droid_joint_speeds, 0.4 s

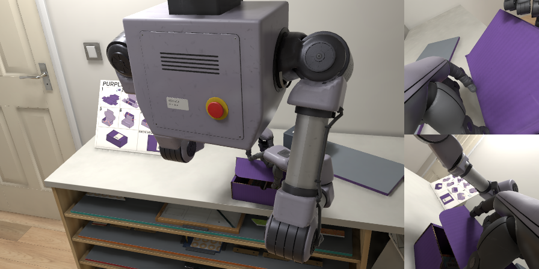R joints -30 -3 108 -107 60 84, 286 -15 129, 29 49 -82, 37 73 57, 66, tips 16 -7 123, 26 105 125, 5 44 74, -11 40 66, -27 38 60. L joints 15 -2 77 -144 96 108, 424 45 86, -24 -3 -97, -17 98 1, 38, tips 15 -10 124, 24 -82 126, 5 -44 74, -11 -40 66, -27 -38 60. Torso joints 634. Base. Camera -710 -360 829, 77 43 -47, 44 -89 -9

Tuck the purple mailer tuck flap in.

[0.09, -0.04, 0.22, -0.64, 0.08, 0.74, 0.42, 0.000, 0.000, 0.000, 0.000, 0.000, 0.000, 0.000, 0.000, 0.000, 0.000, 0.000, 0.000, 0.000, 0.000, 0.000, 0.00, 0.00, 0.00, 0.00, 0.00, 0.00, 0.61, -0.001, 0.001, 0.002, 0.000, 0.000, 0.000, 0.000, 0.000, 0.000, 0.000, 0.000, 0.000, 0.000, 0.000, 0.000, 0.000, 0.000, 0.000, 0.000]
